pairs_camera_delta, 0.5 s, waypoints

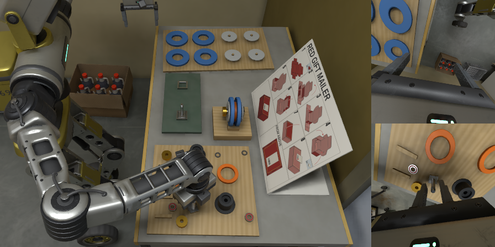R 23 224 891, -1 60 80, 77 -51 38, 30. L -178 -405 1255, 0 59 81, -100 6 -5, 110. Base. Camera 909, 0 -60 -80

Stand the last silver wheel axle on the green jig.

R: position x=+0 y=+4 z=+4 rotation rx=+0.0 ry=+0.1 rz=-0.1 | L: position x=+0 y=+0 z=+1
